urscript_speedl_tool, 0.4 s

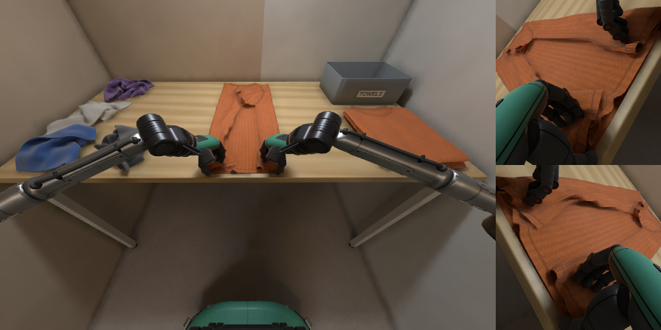R 75 385 351, -2 100 4, -52 -4 86, 46, tips 15 16 124, 21 77 125, 4 77 125, -13 78 122, -28 80 110. L -105 384 347, 2 100 5, -50 5 -87, 45, tips 15 -16 124, 21 -77 125, 4 -77 125, -12 -78 121, -28 -80 109. Base. Head 0 34. Camera 402, 0 74 67, 100 0 0

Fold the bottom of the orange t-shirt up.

speedl(in_tool([0.000, 0.006, 0.001, 0.00, 0.00, 0.00]), a=5) # right
rq_move(162) # right
set_thumb([0.000, 0.016, 0.000]) # right
set_index([0.000, -0.013, 0.000]) # right
set_middle([0.000, -0.013, -0.001]) # right
set_ring([0.000, -0.013, 0.000]) # right
set_little([0.000, -0.010, 0.000]) # right
speedl(in_tool([0.000, -0.007, -0.002, 0.00, 0.00, 0.00]), a=5) # left
rq_move(159) # left
set_thumb([0.000, -0.014, 0.000]) # left
set_index([0.000, 0.013, 0.000]) # left
set_middle([-0.001, 0.010, 0.000]) # left
set_ring([0.000, 0.013, 0.000]) # left
set_little([0.000, 0.013, 0.000]) # left
set_base([0.000, 0.000, 0.000])
set_head([0.00, 0.00])
